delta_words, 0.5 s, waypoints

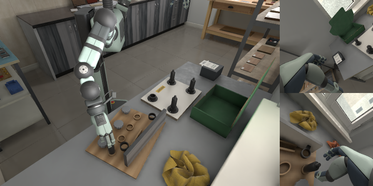R -125 546 373, 0 100 1, 44 0 -90, 46, tips 12 10 105, 20 68 105, 5 68 106, -9 34 56. L 241 246 1133, 0 100 1, -87 -1 50, 81, tips 13 10 103, 18 -89 104, 3 -89 105, -11 -90 102. Base. Camera 669, 0 65 76, 100 0 0

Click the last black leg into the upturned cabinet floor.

R down 46 away 2 close 18t500508500i500490500m500489500r500500499 L near 1 B500500500
